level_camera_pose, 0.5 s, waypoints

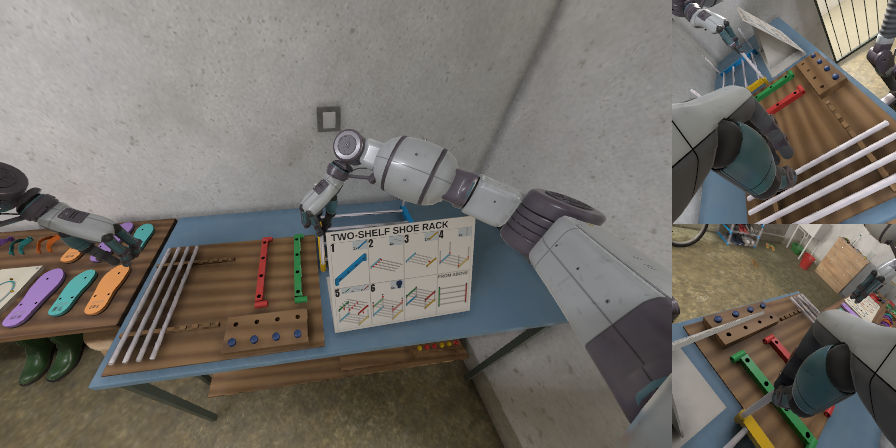R -47 491 493, -2 100 -1, -84 -2 -54, 0, tips 21 46 154, 26 62 154, 9 54 89. L -570 485 378, 0 100 0, -99 0 -12, 12, tips 21 -42 153, 29 -74 155, 6 -74 154. Base. Head -7 43. Camera 690, 0 69 73, 100 0 0
R488623373498600499416498446000t500500500i500500500m500500500 L358621345500600500401500488012t500500500i500500500m500500500 B500500500 E500500

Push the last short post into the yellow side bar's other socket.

R488627373499600498416498446000t501509498i501494498 Lt500499499m500500499
